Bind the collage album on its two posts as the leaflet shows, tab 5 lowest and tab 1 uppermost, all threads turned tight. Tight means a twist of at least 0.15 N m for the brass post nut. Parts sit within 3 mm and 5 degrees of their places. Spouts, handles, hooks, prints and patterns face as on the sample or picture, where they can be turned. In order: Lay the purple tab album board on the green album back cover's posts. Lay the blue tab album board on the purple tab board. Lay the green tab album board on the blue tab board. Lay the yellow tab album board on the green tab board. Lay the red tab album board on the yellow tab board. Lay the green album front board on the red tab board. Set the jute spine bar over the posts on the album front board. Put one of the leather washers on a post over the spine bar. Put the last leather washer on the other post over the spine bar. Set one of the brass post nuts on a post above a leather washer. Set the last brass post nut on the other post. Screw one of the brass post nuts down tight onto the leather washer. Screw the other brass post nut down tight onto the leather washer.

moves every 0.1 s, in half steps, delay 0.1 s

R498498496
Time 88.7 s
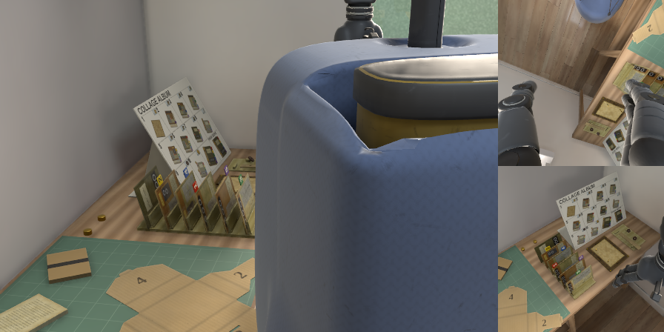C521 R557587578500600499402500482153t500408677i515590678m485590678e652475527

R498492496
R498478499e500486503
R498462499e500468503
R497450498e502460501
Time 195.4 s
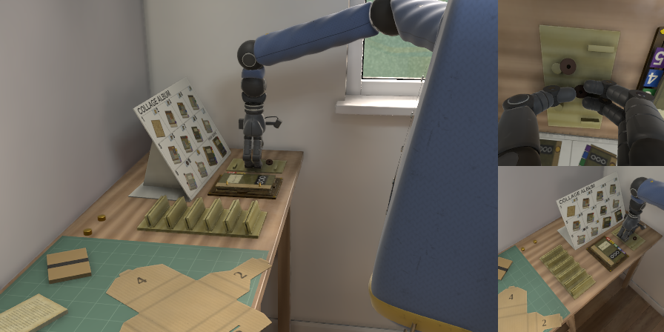C521 R498668684500600500483500402011t500480658i515514660m485513660e591544640

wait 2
R500484497
R499472494
R495468483
R488472467
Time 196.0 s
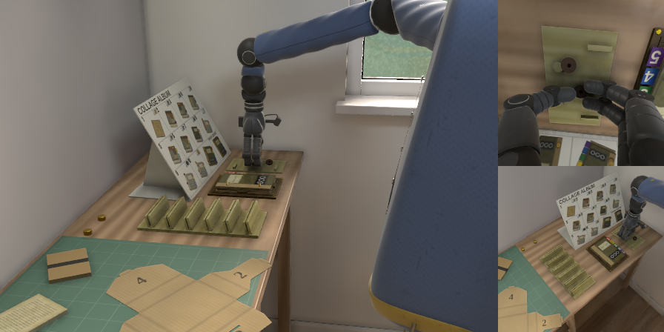C521 R498665684500600501483501402011t500480659i515514660m485513660e592543640

R476474443
R468476424
R463476415500502500500e484494498
R460476409e475486496
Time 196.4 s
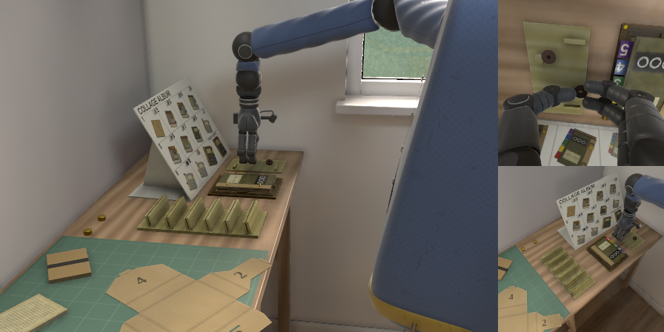C521 R493660673500600501483501402011t500480659i515514660m485513660e592541640

R460476409497500500500e469472494
R461476411e465472493
R462476409e465482493
R461478411
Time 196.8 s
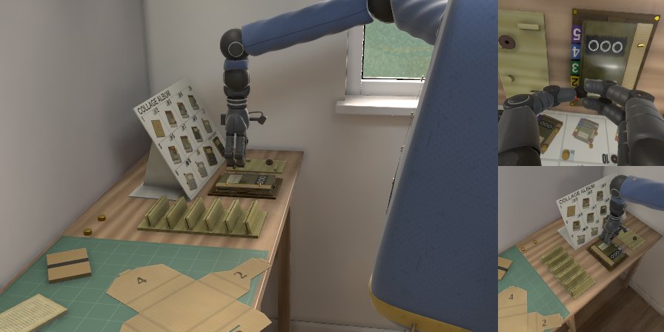C521 R485656653499600501482500402011t500480659i515514660m485513660e587535638

R467480423
R474484436
R484492456
R490500474
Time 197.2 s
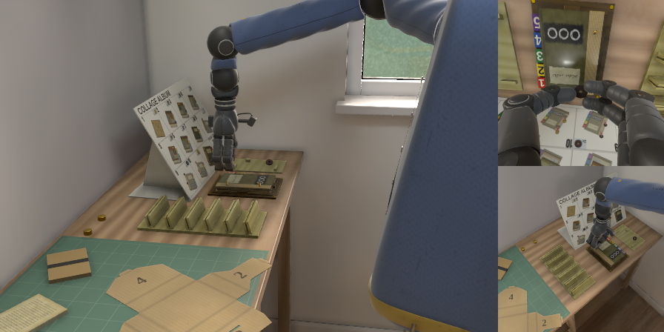C521 R477652636500600500482500402011t500480659i515514660m485513660e581533637

R494506488
R498510493
R500506497500502500500
hold
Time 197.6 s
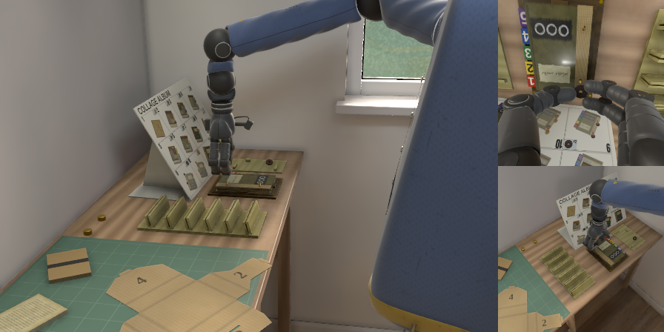C521 R476654633500600500482500402011t500480659i515514660m485513660e579534637

hold
hold
R502498497
R502502497
R504506498
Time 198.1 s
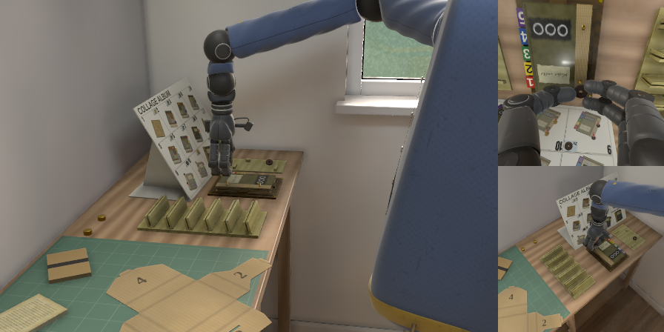C521 R476654633500600500481500402011t500480659i515514660m485513660e579535637

R504506498500498500500
R505506497
R505506497
R504508498
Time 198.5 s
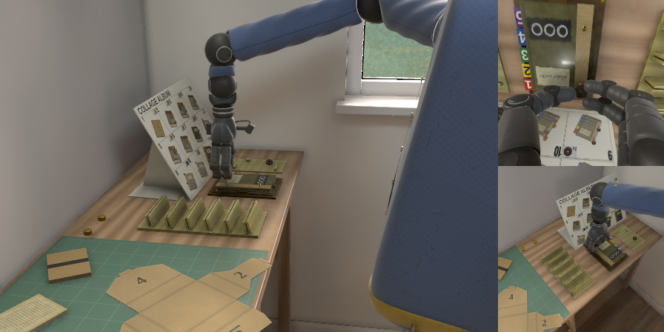C521 R477657633500600500482500402011t500480659i515514660m485513660e580536637

R502508497
R501506496e491502498
R500506497
R500506497
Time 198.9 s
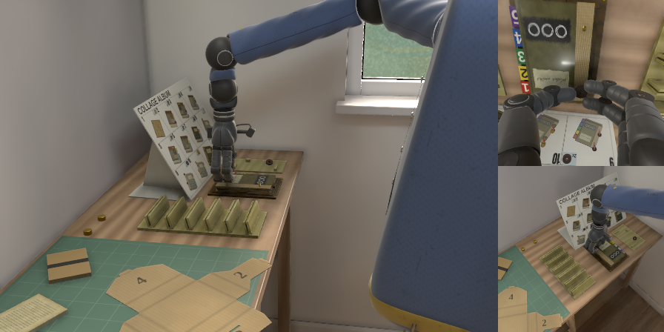C521 R477659633500600500482500402011t500480659i515514660m485513660e580536637

R501508498
R501508498
R501508498
R501508496
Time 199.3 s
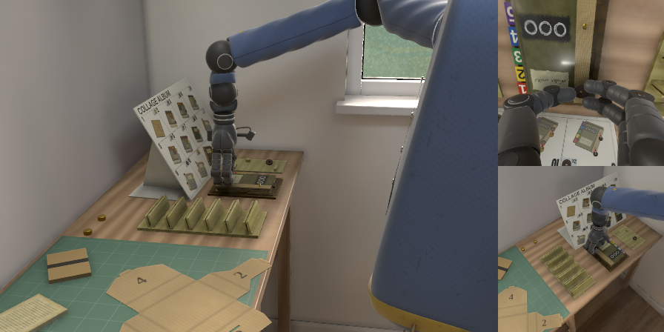C521 R477661633500600500482500402011t500480659i515514660m485513660e579537637

R501508496
R501506496
R501504498
R501496498
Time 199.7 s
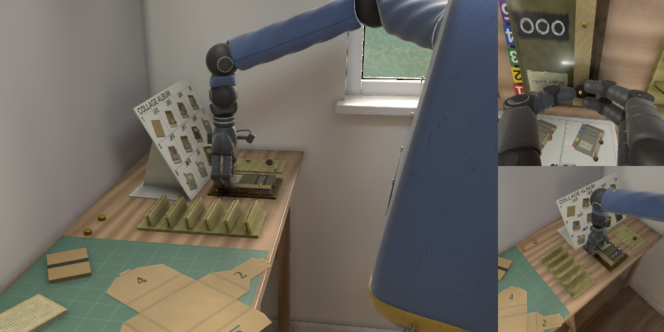C521 R477663633500600500482500402011t500481658i515514660m485513660e579538637

hold
hold
hold
hold
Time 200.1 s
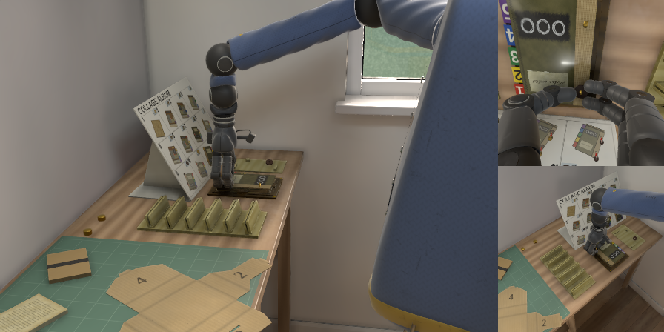C521 R477663633500600500482500402011t500481658i515514660m485513660e579538637

hold
Rt500503499i500497499m500497499
Rt500501500i500499500m500499500
R500494497t500499500i500501500m500501500
R500490497t500497500i500503500m500503500
R502480497t500495500i500505500m500505500
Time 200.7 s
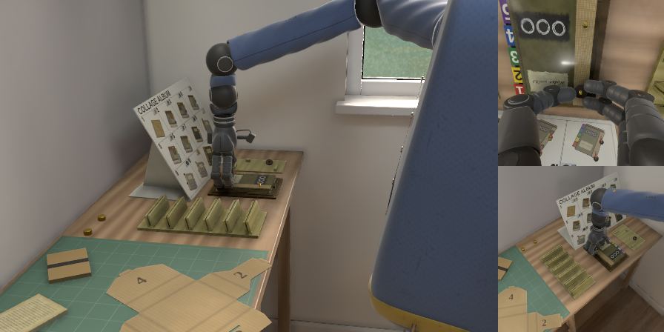C521 R477663633500600500482500402011t500480659i515514660m485513660e579538637

R502472497t500491500i500510500m500511500
R500468497t500490501i500513500m500514500
R500470497i500511500
R500480497t500497500
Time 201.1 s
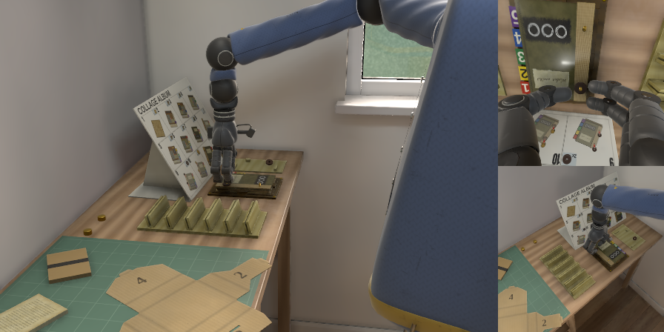C521 R477658633500600500482500402028t500472659i515522660m485523660e580536637

hold
hold
hold
hold
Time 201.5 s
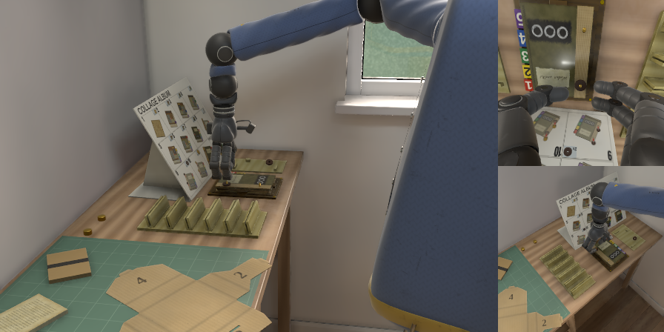C521 R477656633500600500482500402038t500469659i515529660m485529660e580536637

R508496509502508501500
R517494524503518502500
R530494542506532505500
R539494557508542506500e549506509
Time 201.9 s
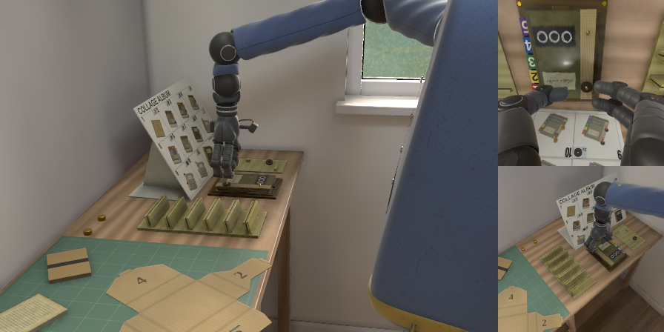C521 R480656637499600501472501404038t500469659i515529660m485529660e583536638

R545498566509548507500e552508508
R545498569511552509500e555514508
R547500570511552509500e553516507
R547504570509552507500e547514504
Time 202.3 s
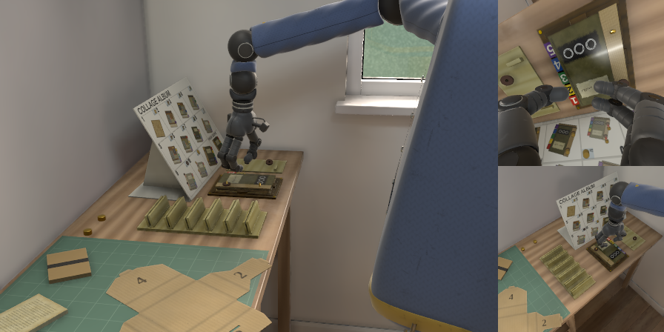C521 R489656652495599510439504421038t500469659i515529660m485529660e595537640

R547506570509552507500
R547508570511552509500
R545510569511552509500
R545512569511550509500
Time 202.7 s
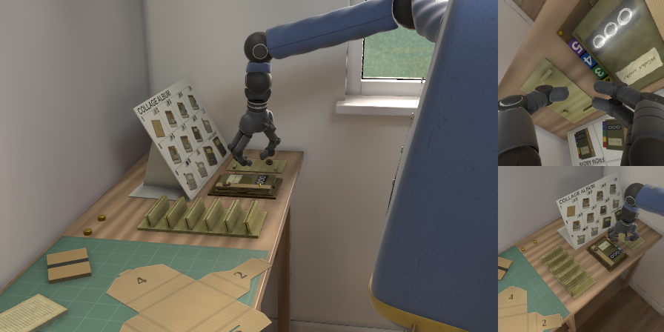C521 R499658669494598518412504452038t500469659i515529660m485529660e605541640

R542512566509548507500e517514501
R540512559508544506500e510510500
R529508544509532505500
R520506526506520502500
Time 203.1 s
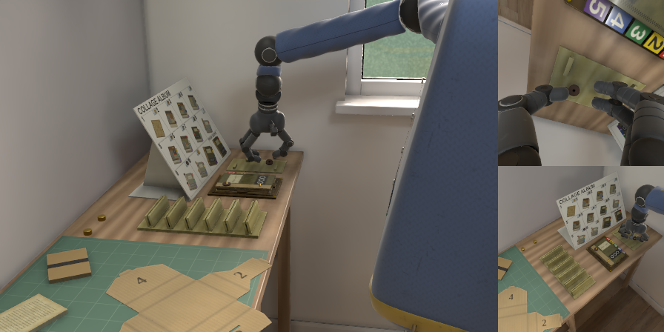C521 R508662684497597526401501486038t500469659i515529660m485529660e610543641

R508500512503510502500
hold
hold
R501496496501500498500
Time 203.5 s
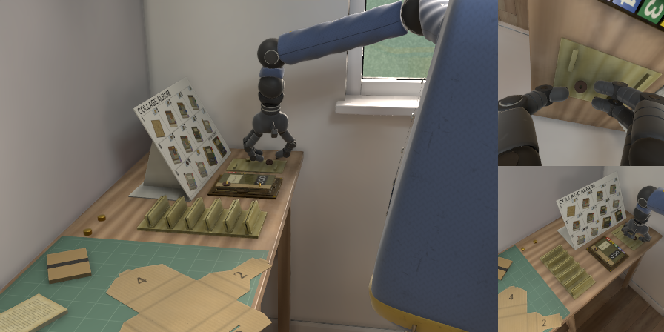C521 R509663686497596528400500492038t500469659i515529660m485529660e612544641

hold
R500496497
hold
R501500498
R502504501
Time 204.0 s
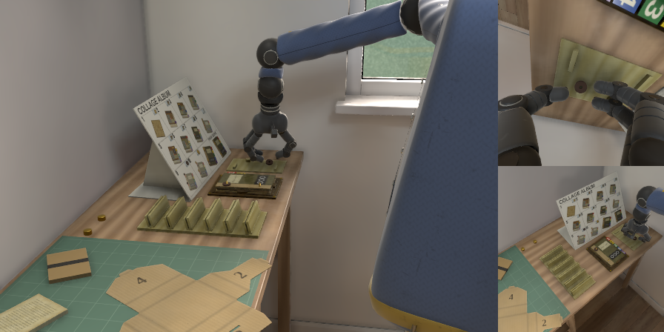C521 R509663686498596528400500492038t500469659i515529660m485529660e611544641

R502506501
R500508500499500502500
R500508500
R503506500
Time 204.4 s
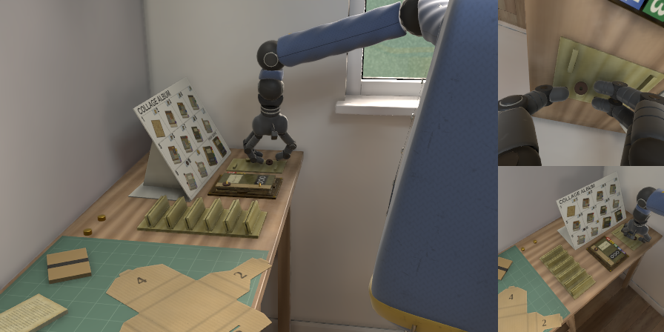C521 R509665687498596527400500492038t500469659i515529660m485529660e611545641

R501506498
R500504500
R500504500
R502496497
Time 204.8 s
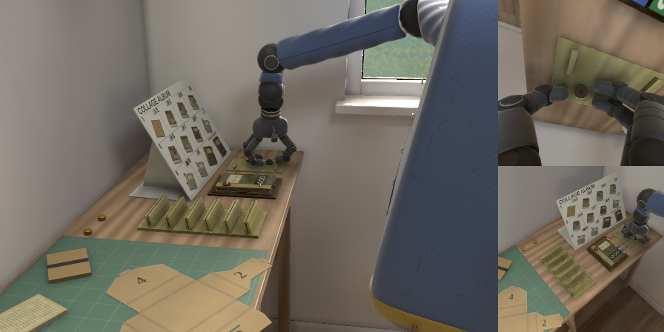C521 R509667688498596527400500492038t500469659i515529660m485529660e611546641

R502494497
Ri500501501
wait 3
Rt500505500i500495501m500495500
Ri500495500
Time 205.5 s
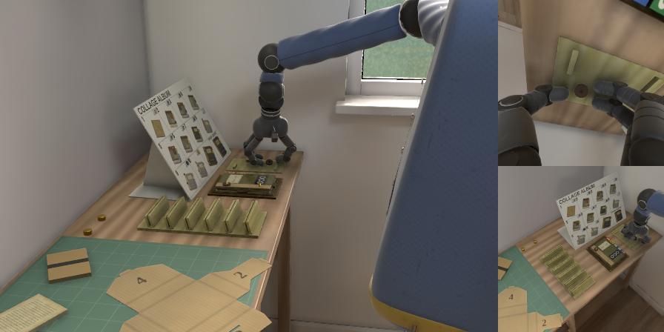C521 R509667688497596527400500492038t500469659i515529660m485529660e611546641

Rt500505500i500495500m500495500
Rt500503500i500495500m500495500
Rt500502500i500495500m500495500
Rt500502500i500495500m500495500
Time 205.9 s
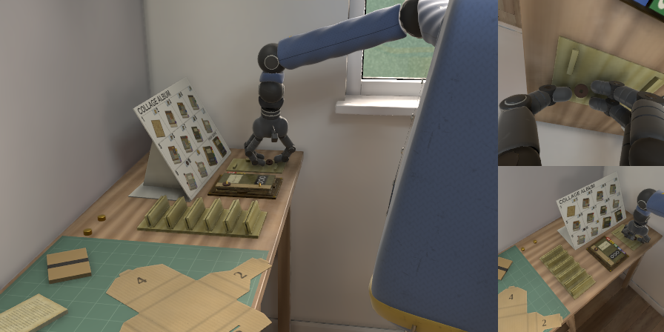C521 R509667688498596527400500492027t500474659i515524660m485524660e611546641

Rt500503500i500495500m500495500
Rt500504500i500495500m500495500
Rt500504500i500495500m500495500
Rt500504500i500495500m500495500
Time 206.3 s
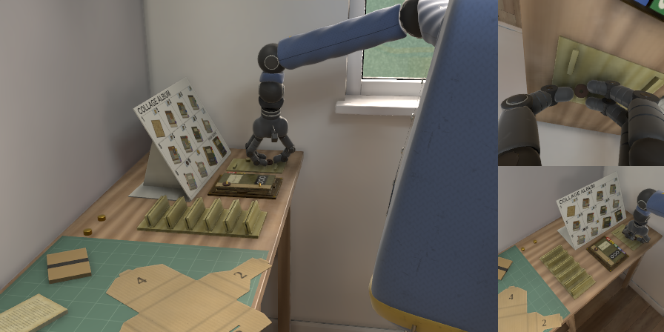C521 R509667688498596527400500492018t500477659i515518660m485518660e611546641

Rt500504500i500495500m500495500
Rt500504500i500495500m500495500
Rt500505499i500495500m500495500
Rt500501498i500499499m500499499
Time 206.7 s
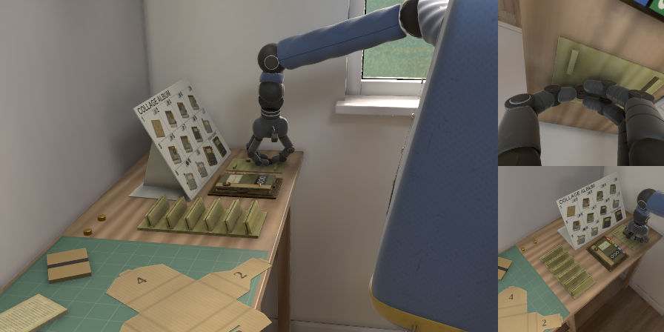C521 R509667688498596527400500492010t500481660i515513660m485513660e611546641

Rt500503497i500498498m500499499
Rt500505496i500497497m500498498
Rt500504497m500498499
Rt500503498i500498499m500499500
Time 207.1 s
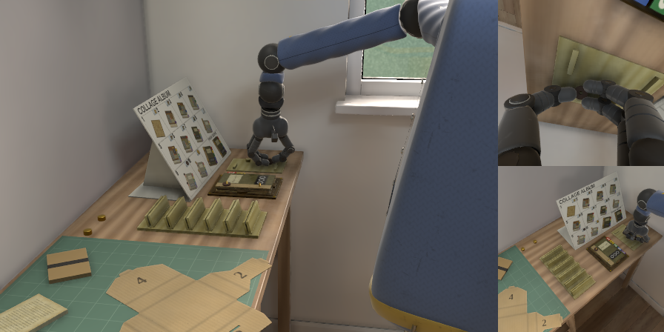C521 R509667688498596527400500492009t500481659i515513660m485512660e611546641

hold
hold
R497484498498502499500
R491476495494504501500
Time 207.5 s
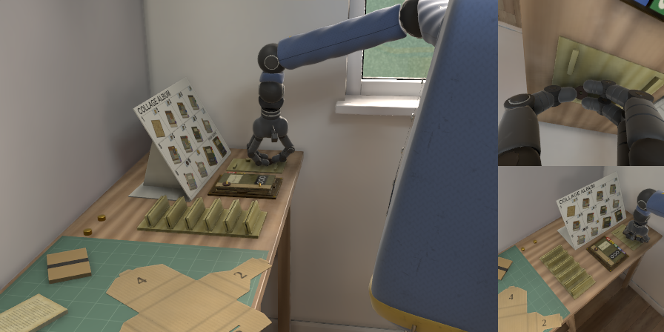C521 R509667688498596527400500492009t500481659i515513660m485512660e611546641

R482482491486508502500
R473494489479514501500
R466500488476516499500
R467502490476516499500
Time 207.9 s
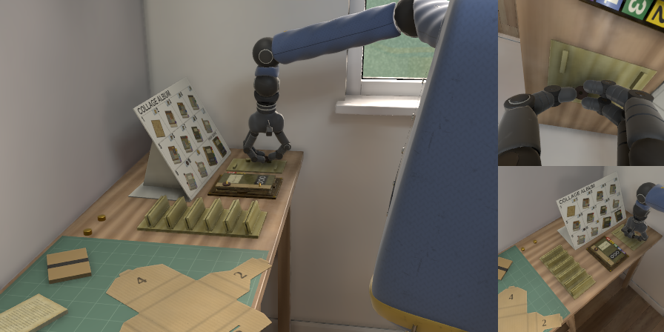C521 R506664686498598518400499499009t500481659i515513660m485512660e606546641

R473500489479514501500
R479498491483510502500e457498496
hold
R495492496
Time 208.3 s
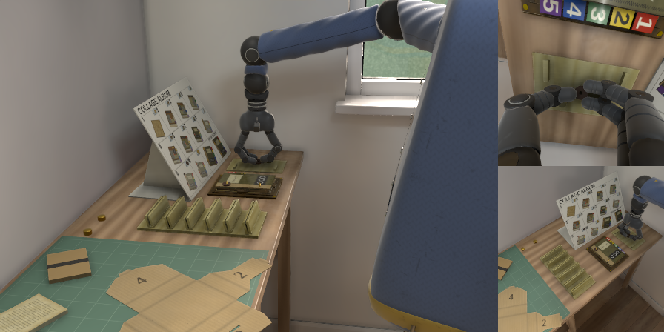C521 R500665684500600501400500509009t500481659i515513660m485512660e595547640

R502494497500500500500
hold
R501498498
hold
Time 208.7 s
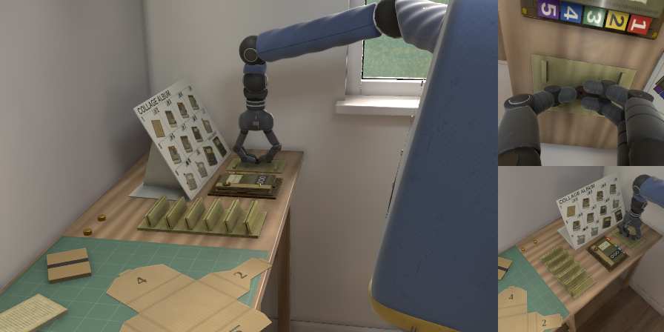C521 R499665684500600501400500510009t500481659i515513660m485512660e594546640

R500498497
R500502497
R501506496
R502508497
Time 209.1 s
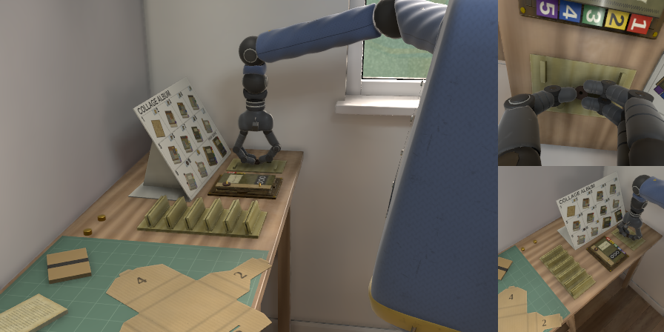C521 R499666684500600501400500510009t500481659i515513660m485512660e594546640

R501508498
R501508498i500497498
R500506497
R500494497t500504498i500496498m500498499
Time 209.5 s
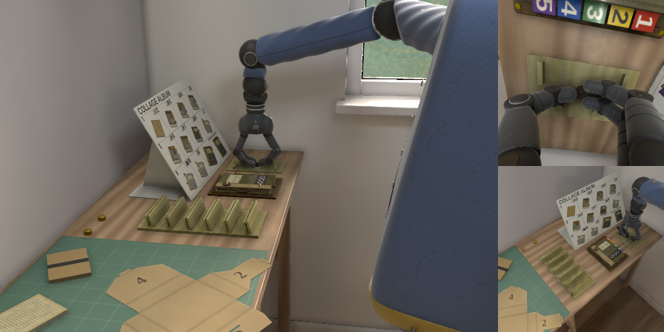C521 R499668684500600500400500510009t500481658i515513660m485513660e594547640

Rt500503499i500497498
hold
R502496497t500504498
hold
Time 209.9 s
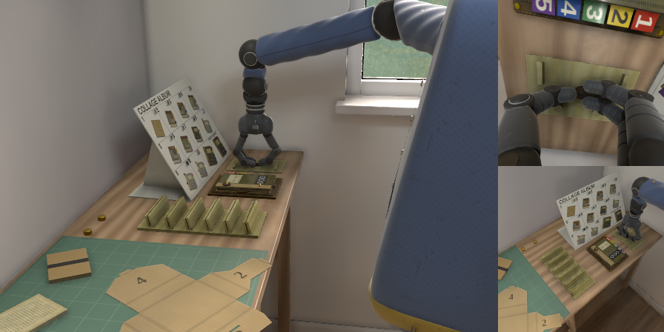C521 R499668684500600500400500510009t500481658i515513660m485513660e594547640

hold
Rt500502499i500498499m500498499
R500496497498502499500t500501500i500499500m500499500
Rt500499500i500501500m500501500
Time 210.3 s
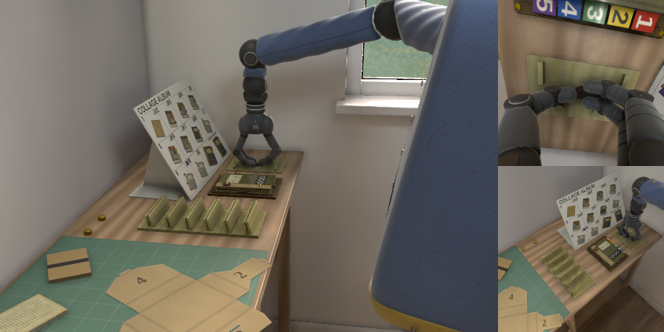C521 R499668684500600500400500510009t500481658i515513660m485513660e594547640

R500494497t500497500i500503500m500503500
R501490496t500496500i500505500m500505500
R502488497t500493500i500509500m500510500
R501482498t500488501i500514500m500514500
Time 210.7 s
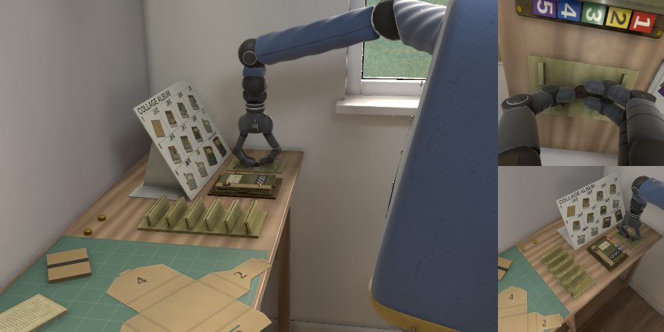C521 R499667684500600500401500510016t500478659i515516660m485516660e593547640

R500478497t500491501
R500476497t500495500e493492499
R501478498e491484498
hold
